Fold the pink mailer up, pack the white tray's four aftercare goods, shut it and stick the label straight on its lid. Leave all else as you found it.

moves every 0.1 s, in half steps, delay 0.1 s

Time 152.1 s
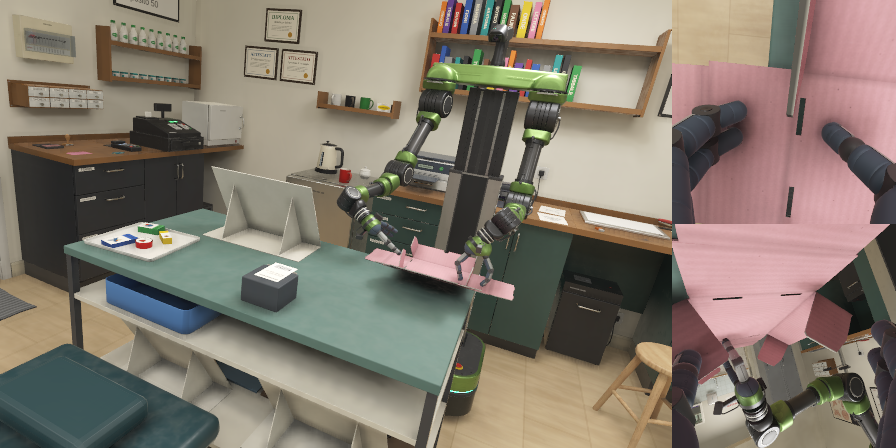C517 R572622624584553512497483598127t500425646i512574647m488574647e578570699 L639638590493597476409504541059t500538644i512464646m488460646e700584672

hold
R502492508493490510500t500509500i500491500m500491500 L506488500498500498500i500499500m500503501
R503484516485482521500t500512500i500488500m500488500 L506450500498500500500t500502501i500497500m500501501
R509476523478474529500t500511499i500489499m500490499 L508410502496502502500t500504501i500494501m500498501
R517472525476470531500t500510499i500489499m500490499 L512382509494502506500t500505500i500494500m500496500
R525472525478470531500t500511500i500488500m500489500 L521380525494504508500i500496500
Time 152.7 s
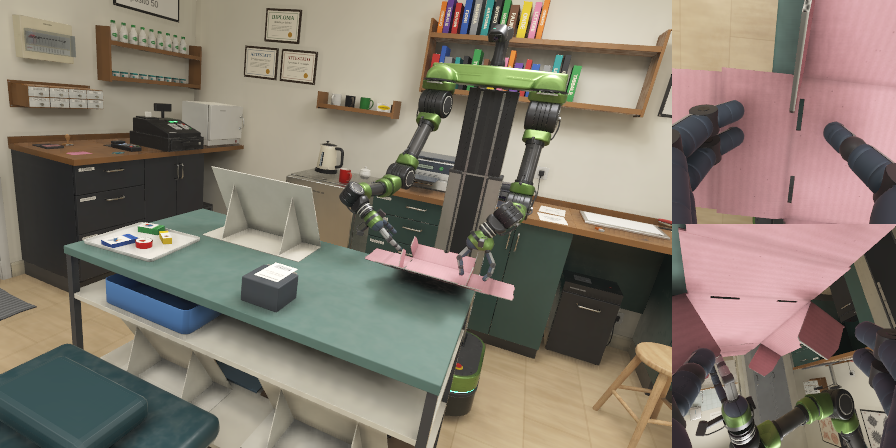C517 R572620626576563515489490599107t500437646i512561646m488561647e581573702 L639630589493596475409504541064t500541646i512460647m488460647e701584672

R529474522478470531500t500512500i500487500m500488500 L524386539493506510500m500498500
R533476516478470531500t500512500i500487500m500488500 L527394554491510510500
R535476512478468529500t500512500i500488500m500488500 L527406564491512512500
R538478510478468529500t500511500i500494500m500489500 L524430569489520511500
R541478512478468529500t500505500i500495500m500495500 L520458571489530509500
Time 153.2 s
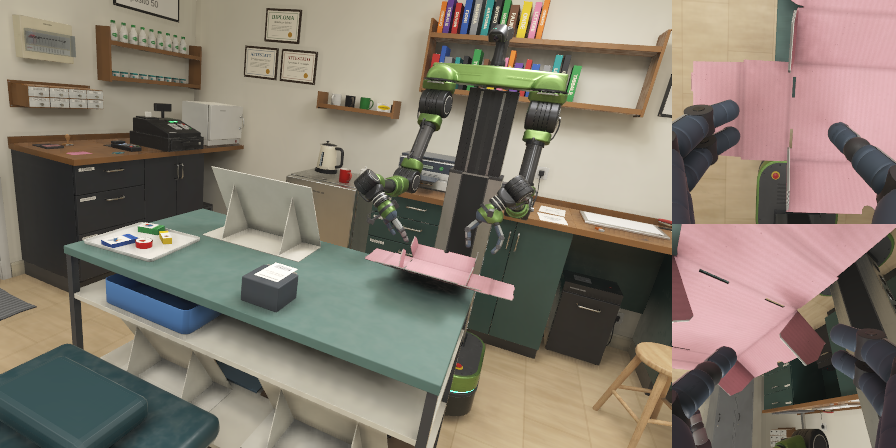C517 R577616629556581518469500595071t500455646i512542646m488543647e589578707 L644607599484594470411500546069t500544645i512458647m488458647e705586678

R543478512478468529500t500501500i500499500m500499500 L518478573487536509500
R543478514478468529500t500506500i500494500m500496500 L516488573487540509500
R543478512478468529500t500502500i500498500m500498500 L516492573487540509500
R543478512478470531500t500506499i500495500m500495499 L514494573487540509500
R545478513478468529500t500499500i500501500m500499500 L514494571487540509500
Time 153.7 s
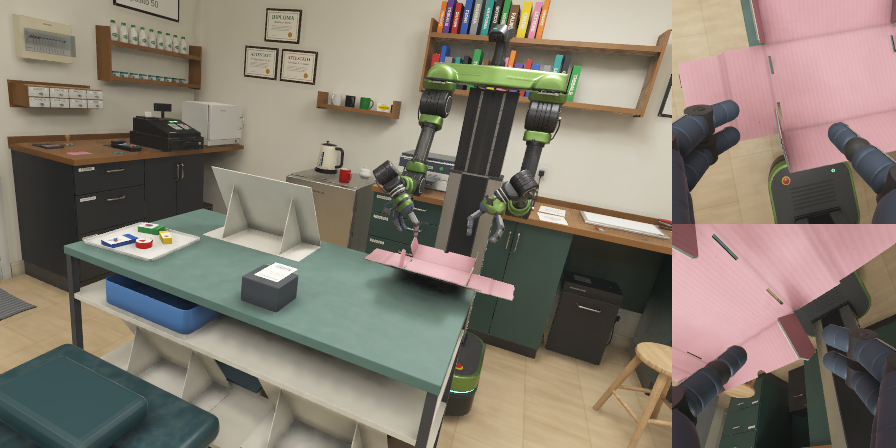C517 R585611632534593515448506585059t500462646i512537646m488538647e597581712 L647603613470590467426499567069t500544645i512458647m488458647e711588689

R545478513478468529500i500501500 L512494571487540509500
R543478512478468529500m500501500 L514494571489540509500
R543478512478468529500m500501500 L512496569489538509500
R543478512478468529500 L509498549494528508500
R541480512478470527500 L504498528
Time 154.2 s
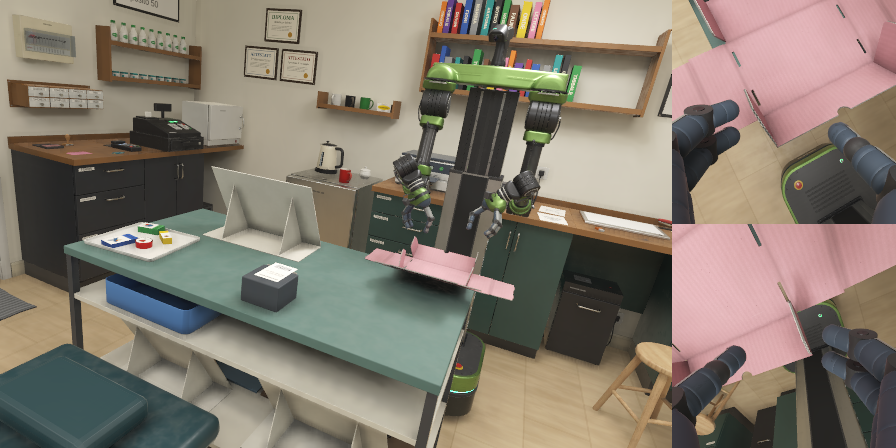C517 R594607633511599505429505570060t500461646i512538646m488537646e604584717 L649601627455584470447502585069t500544645i512458647m488458647e716588700

R532484510485480519500
L500500504500502500500
R506496502498496504500
L500500500
R500500502
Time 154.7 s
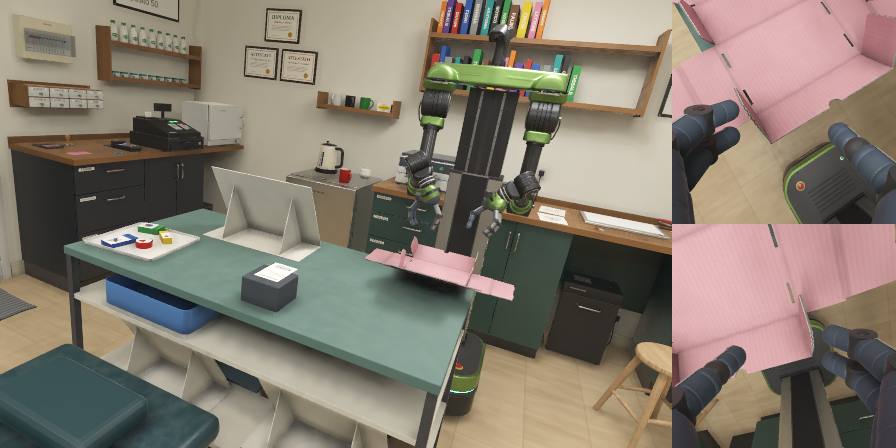C517 R598605634500600497421502561060t500461646i512538646m488538646e607586722 L649601629453583472451502587069t500544645i512458647m488458647e717588702

hold
hold
hold
R500500506 L502498504
hold
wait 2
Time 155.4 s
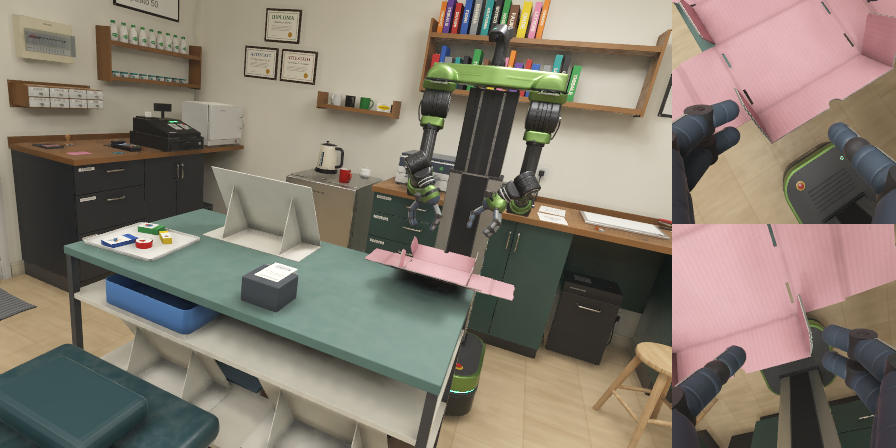C517 R598605635500600497421502561060t500461646i512538646m488538646e607586722 L649601629453584472451502587069t500544645i512458647m488458647e717588702

hold
B503500500
B513500500
B526500500
B539500500
B547499500
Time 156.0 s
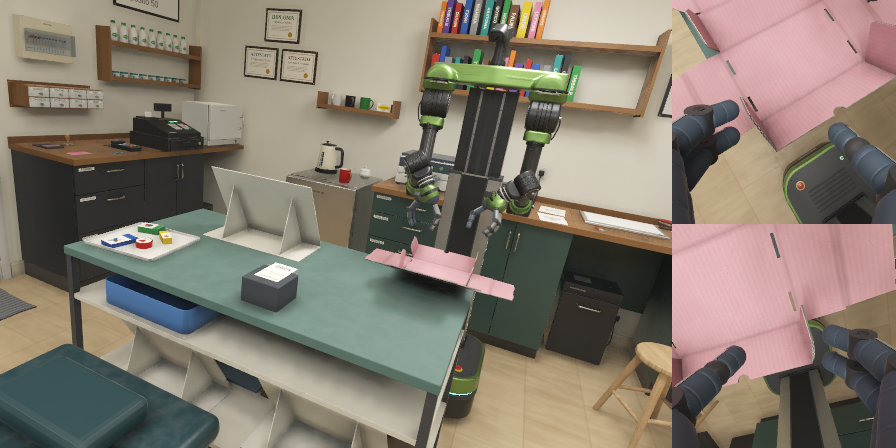C517 R596604630500600497421502561060t500461646i512538646m488538646e605586717 L647601624453583471451502587069t500544645i512458647m488458647e715588698

R496504492 B550499500
B548500500
B542500500
B531500500
B517500500
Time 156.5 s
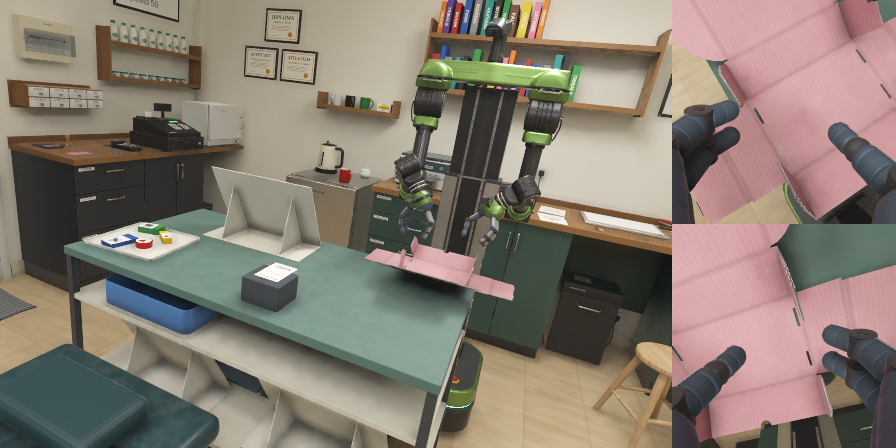C517 R584606606500600498421502561060t500461646i512538646m488538646e595586696 L636602600453584472451502587069t500544645i512458647m488458647e705588676

hold
hold
R502498504498500500500
hold
hold
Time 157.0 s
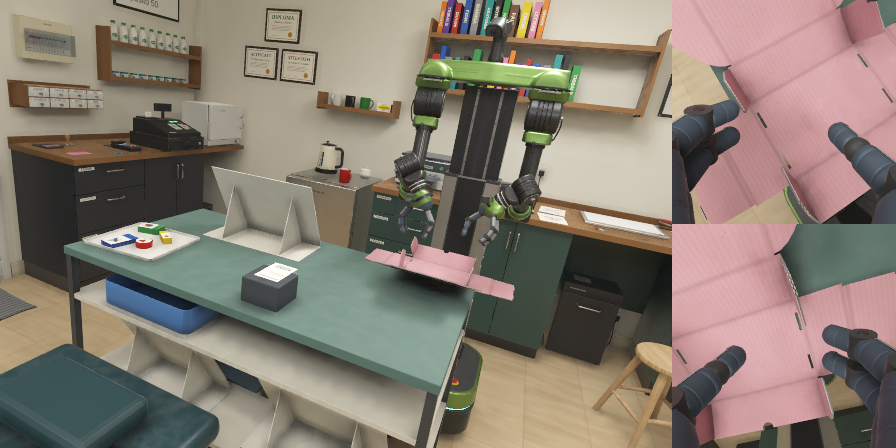C517 R584605605500600497421502561060t500461646i512538646m488538646e593586692 L636601600453583472451502587069t500544645i512458647m488458647e703588672

hold
hold
hold
hold
R520526473508492500500 L491494520488508495500
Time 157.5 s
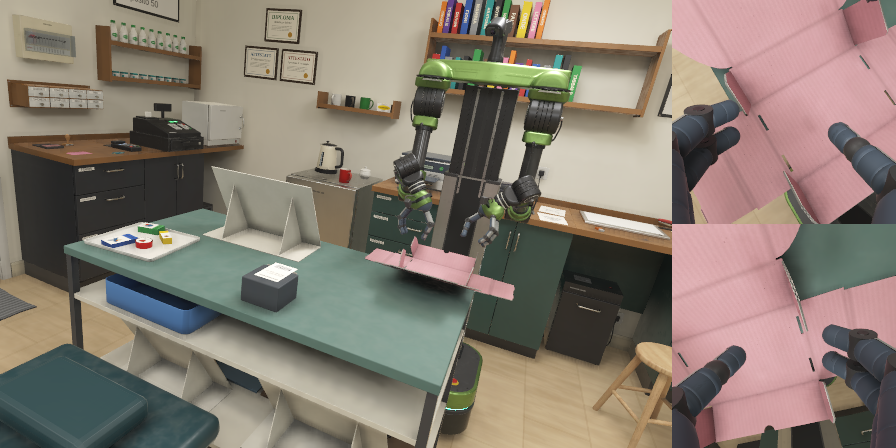C517 R584605604500600497421502561060t500461646i512538646m488538646e593586692 L635601599453584472451502587069t500544645i512458647m488458647e703588672

R537554442516486501500 L480492535478518491500
R549580417522480501500 L471490547469526486500
R547592412524480501500 L469490550467528484500
R528602421520482499500 L471488552465528484500
R512606435518486497500 L471488556467530486500
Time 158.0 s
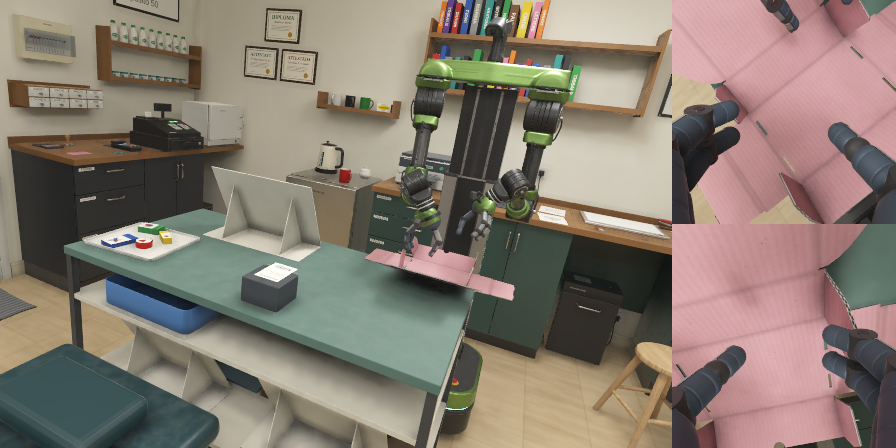C517 R591620590499599511414494551060t500461646i512538646m488538646e593581676 L630600607455581463466523591069t500544645i512458647m488458647e707587675

R497590450523492491500 L473488557467530486500
R492570464529496486500 L473488557467530486500
R489550475533500482500 L473490555467530486500
R491542483533502482500 L473490553467530486500
R493536490531502486500 L475490551467530486500
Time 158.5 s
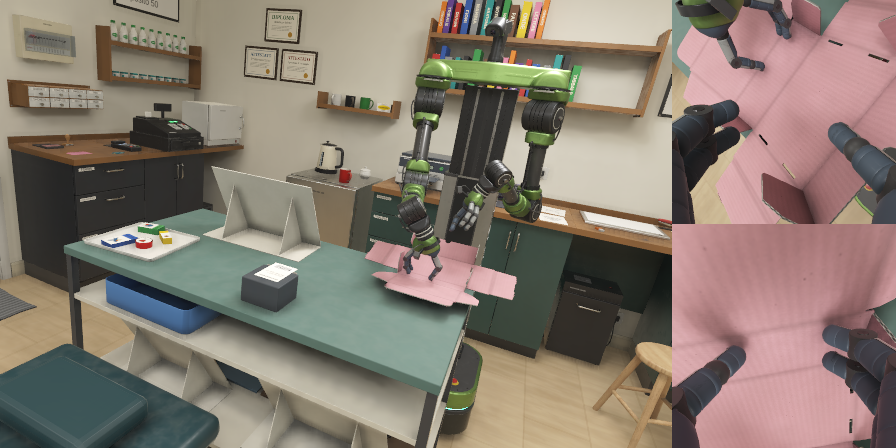C517 R591635583506595529412492547060t500461646i512538646m488538646e589573661 L625598616455577454486545588069t500544645i512458647m488458647e711587676

R496530494527500487500 L477490553467530486500
R498520498 L479490553467532486500
L479492551467532488500
R498518504504502502500 L478492545467532488500
Rt500497501 L478494545467532488500
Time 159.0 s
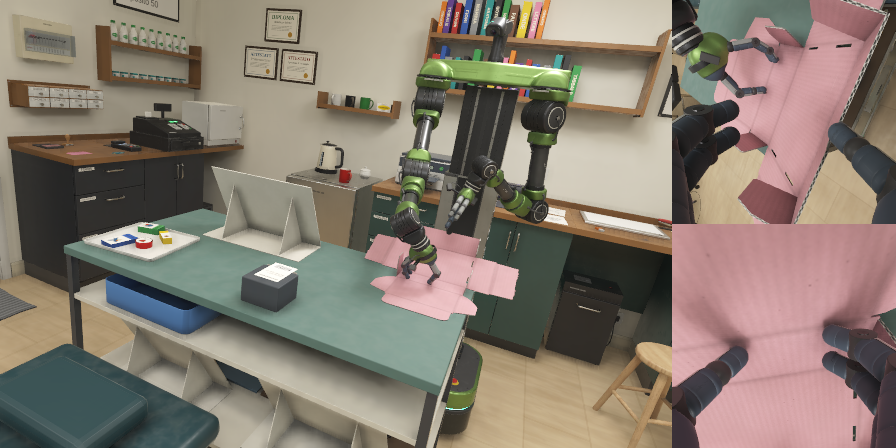C517 R590637581514590542411493545058t500463645i512538646m488538646e585560646 L620596627451569447510565575069t500544645i512458647m488458647e716586673

R498516506 L478492545467532488500
Rt500496501 L480494545469532488500
L480494543469532488500
Rt500496502 L482496539471530488500
L486496529478522493500
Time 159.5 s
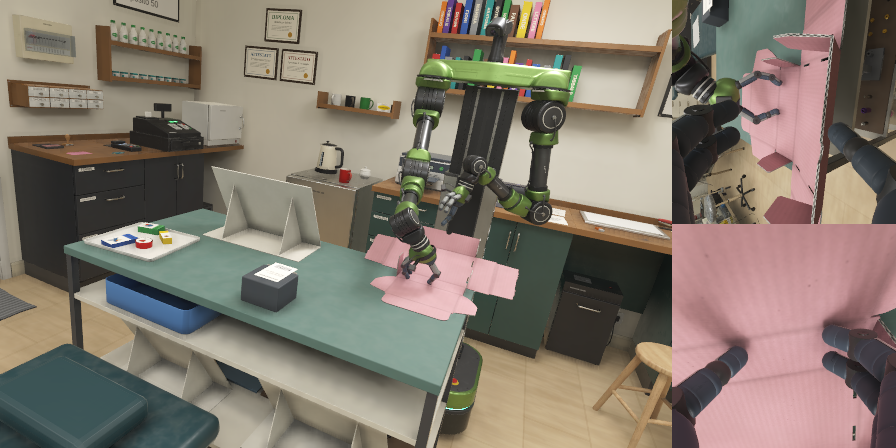C517 R590637582515590542411493546058t500463645i512537646m488538646e584560646 L616594636444560444530579554069t500544645i512458647m488458647e718586668

Rt500495502i500501501
hold
Rt500495501
hold
Rt500494501
Ri500500499
hold
L498502496
Rt500494501
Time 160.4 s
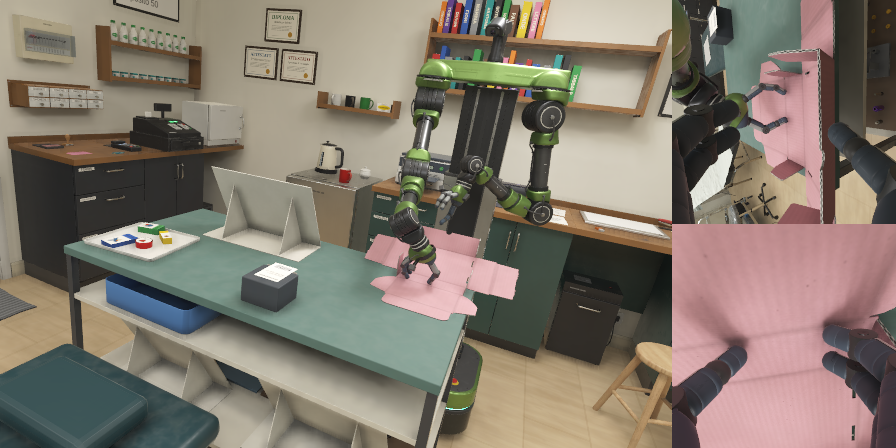C517 R590637582515590542411494546059t500462646i512538646m488538646e584560646 L615594639441558443536581546069t500544645i512458647m488458647e718586666

Ri500500501
hold
Rt500493501
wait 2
L501536522505502490500
L502572544509504482500
L503604562511508477500
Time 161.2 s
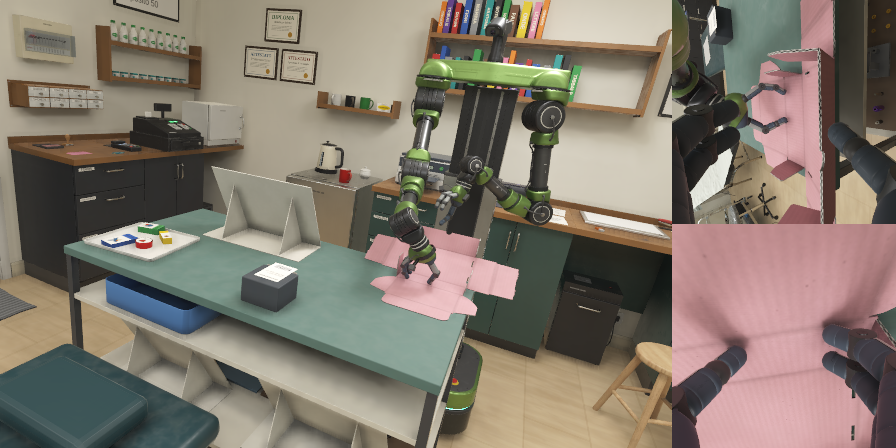C517 R590637582515590542411494546059t500462646i512538647m488538646e584560646 L615595639441558444537581546069t500544645i512458647m488458647e718586666

Ri500500499 L505610562513508475500
L503600546511508479500
Rt500493501 L499580524509506484500
L492550496
Ri500500501 L484518471502504498500
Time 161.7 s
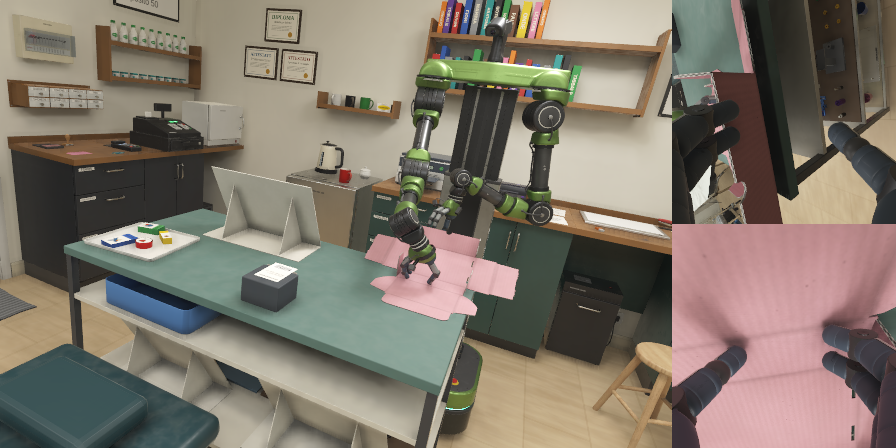C517 R590637582515590542411494546059t500462646i512537646m488538646e584560646 L615615650449571451551571549069t500544645i512458647m488458647e718586665

Rt500492501 L479484453496502504500
L473458440492502508500
L468446432489500511500
L464442426487500513500
L464446420487500513500
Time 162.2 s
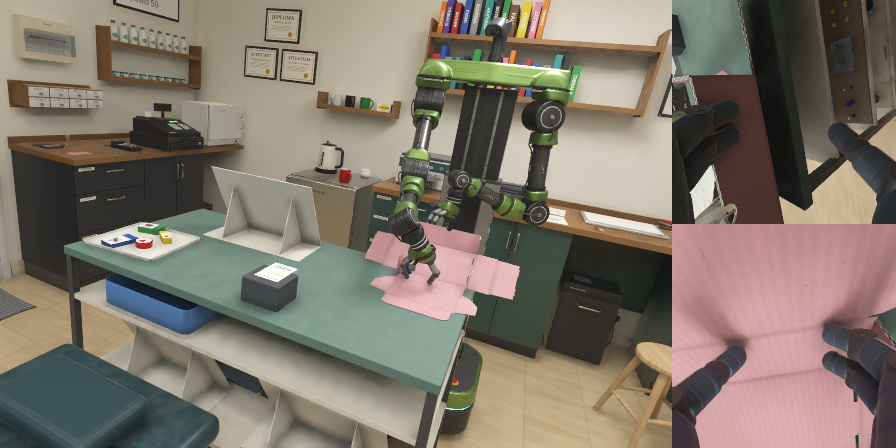C517 R590637582515590542411494546059t500461646i512538647m488538646e584560646 L610613641446568450550573547069t500544645i512458647m488458647e714587666

L462450418487500511500
L461456414489500511500
L459464412491500510500
Ri500500499 L459472410494500508500m500499500
L459482408
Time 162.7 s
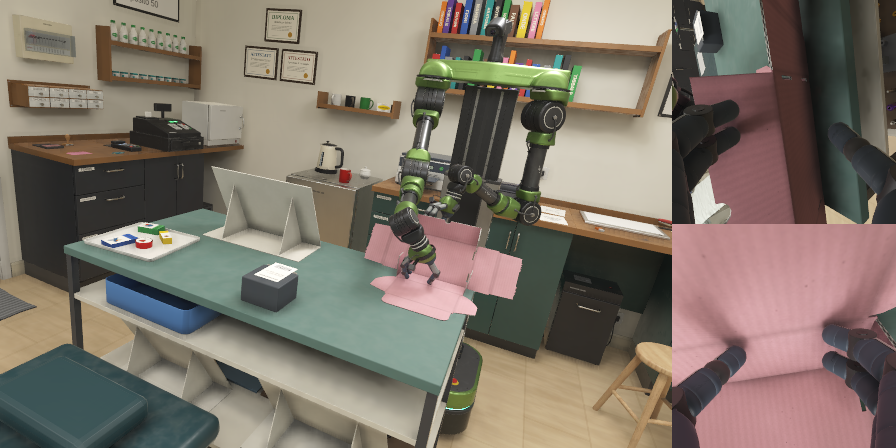C517 R590637582515590542411494546060t500461646i512537647m488538646e584560646 L602603624441560446544580541069t500544645i512458647m488458647e705588667

L459490408
Ri500501500 L459498408
L459508408
L461520414
L473536438m500499500
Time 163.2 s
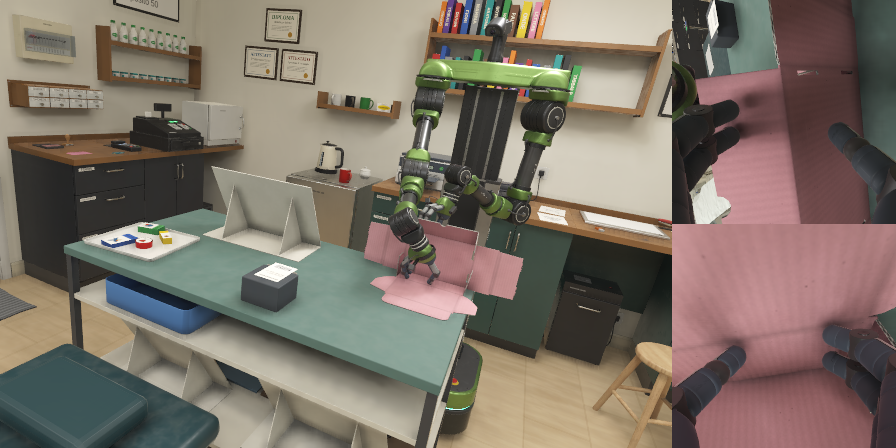C517 R590637582515590542411494546060t500461646i512538646m488538646e584560646 L594601606440558445542582539069t500544645i512458647m488458647e692588662

L488548469
L498556492
L502554500
L502540502m500504500
L502526502m500506500
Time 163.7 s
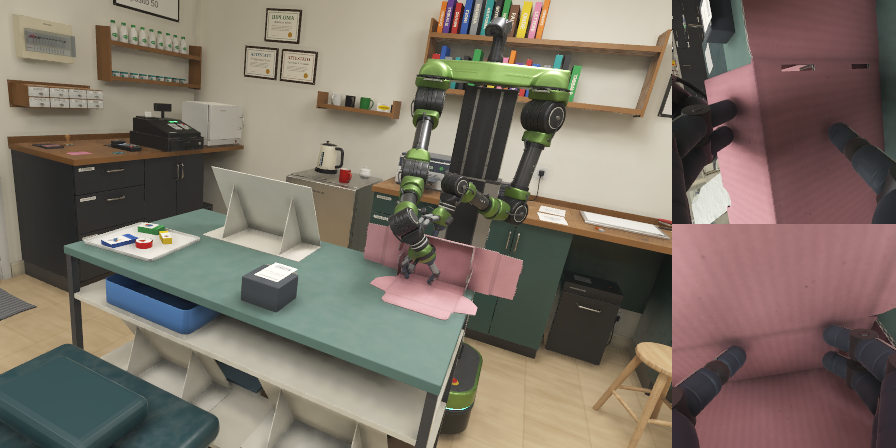C517 R590637582515590542411494546060t500461646i512538646m488538646e584560646 L590609598440557444542582539073t500544645i512455646m488452647e690587660

L502514502i500505500m500508499
L502508502500500498500i500507500m500509499
Li500508501m500510500
Li500509501m500510500
Li500510501m500511500
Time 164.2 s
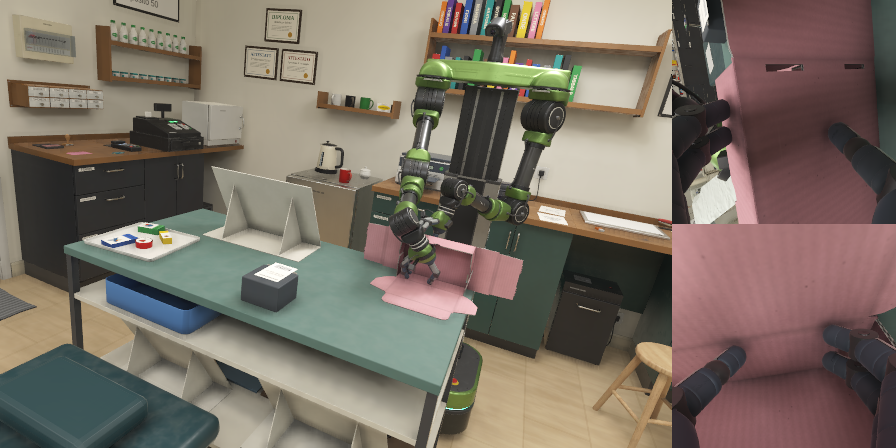C517 R590637582515590542411494546060t500461646i512538646m488538646e584560646 L590612598439556444541583538074t500544645i512452646m488452646e691587661

R502498502500500504500 Li500511501m500512500
R500464500498496502500 Lm500512500
R486436491494494500500t500492500 Li500511500m500513500
R463422482490494499500t500500499 Li500512500
R433428484484494501500t500506499 Li500512500m500513499
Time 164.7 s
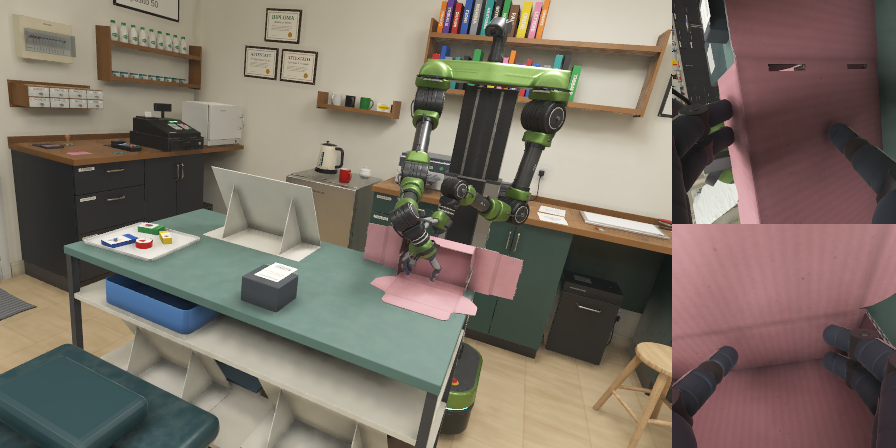C517 R589631580514591540410495544067t500454646i512538646m488538646e585562648 L590611598439556444541583538072t500544645i512454646m488455647e691588661

R406436493480496503500 Li500512500m500513499
R389440510474498505500 Li500513500
R384438530469500508500t500502500 Lm500514499
R391436550465502512500 Li500513500
R402434567463504514500 Li500513500
